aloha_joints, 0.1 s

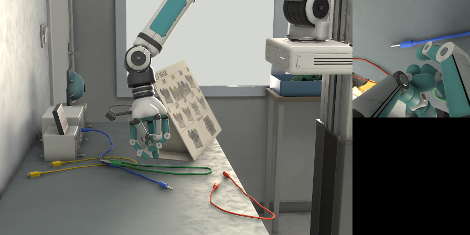R joints -27 58 83 29 44 137, 559 350 86, -17 29 -94, -68 -73 -11, 24, tips 0 31 92, 21 -7 147, 13 18 147, 6 -4 126, 18 3 107. Torso joints 850. Base. Camera 616 1827 515, -8 -97 -22, -100 8 1
[-0.471, 1.008, 1.450, 0.511, 0.766, 2.384, 0.15, 0.000, 0.031, 0.092, 0.021, -0.007, 0.147, 0.013, 0.018, 0.147, 0.006, -0.004, 0.126, 0.018, 0.003, 0.107, 0.850, 0.000, 0.000, 0.000]

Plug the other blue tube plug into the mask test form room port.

[-0.500, 1.073, 1.422, 0.533, 0.729, 2.375, 0.17, 0.000, 0.028, 0.100, 0.022, -0.007, 0.147, 0.013, 0.018, 0.147, 0.008, -0.012, 0.116, 0.021, 0.007, 0.098, 0.850, 0.000, 0.000, 0.000]
